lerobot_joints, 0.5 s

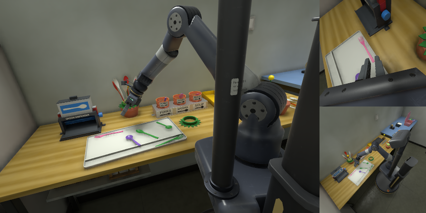R joints -43 52 74 52 40 -81, 432 495 108, -6 63 -78, 100 -3 -9, 14. Torso joints 468. Base. Camera -375 298 468, 92 0 -39, -4 -99 -9
{"j1.pos": -42.7, "j2.pos": 52.0, "j3.pos": 74.4, "j4.pos": 51.6, "j5.pos": 39.6, "j6.pos": -80.9, "grip.pos": 13, "t1.pos": 468.3, "forward.pos": 0.0, "left.pos": 0.0, "turn_left.pos": 0.0}

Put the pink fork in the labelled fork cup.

{"j1.pos": -44.0, "j2.pos": 59.7, "j3.pos": 71.2, "j4.pos": 68.4, "j5.pos": 42.7, "j6.pos": -105.6, "grip.pos": 13, "t1.pos": 468.3, "forward.pos": 0.0, "left.pos": 0.0, "turn_left.pos": 0.0}
